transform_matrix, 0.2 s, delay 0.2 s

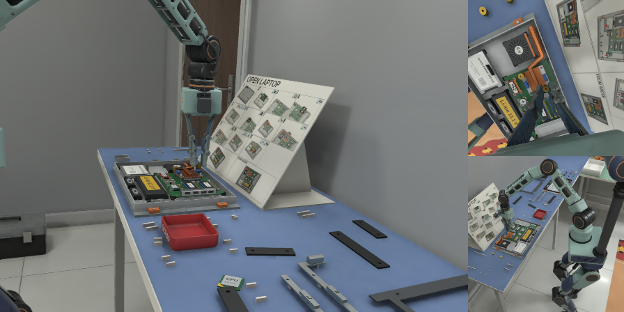R 550 -129 60, 1 0 -100, 90 -43 0, 14. Base. Camera -89 -987 329, 65 73 -23, 76 -65 7
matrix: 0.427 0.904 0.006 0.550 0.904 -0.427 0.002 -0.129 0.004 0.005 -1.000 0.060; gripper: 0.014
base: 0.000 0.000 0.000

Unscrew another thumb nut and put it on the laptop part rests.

matrix: 0.718 0.696 0.006 0.535 0.696 -0.718 -0.003 -0.046 0.002 0.006 -1.000 0.068; gripper: 0.000
